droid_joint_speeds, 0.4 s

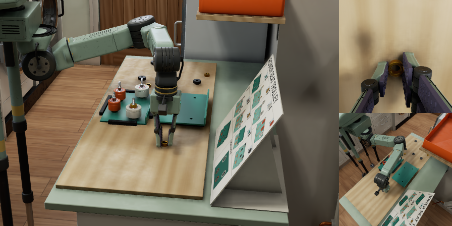R joints -12 105 85 95 75 93 13, 645 -316 34, 0 0 -100, -99 13 0, 19. Torso joints 618. Base. Camera 617 -1782 796, 2 91 -42, 100 -2 2

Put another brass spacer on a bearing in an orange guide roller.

[-0.30, 0.11, -0.28, 0.33, -0.19, 0.14, -0.11, 0.92, 0.000, 0.000, 0.000, 0.000]
